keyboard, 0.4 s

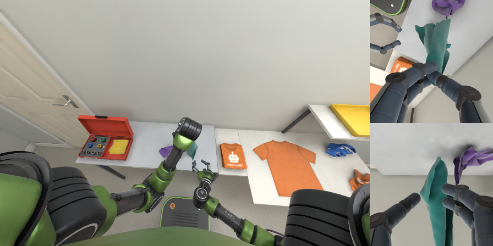R 91 805 267, -24 50 84, -96 0 -27, 32, tips 0 -25 146, 12 24 147, -12 24 147. L 36 613 362, 20 97 15, -39 -6 92, 0, tips 0 2 145, 12 0 146, -12 -2 148. Base. Camera 951, 0 81 59, 100 0 0

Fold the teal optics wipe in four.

R> a16 w1 x1 L> a16 w2 B 0 -17 0.0
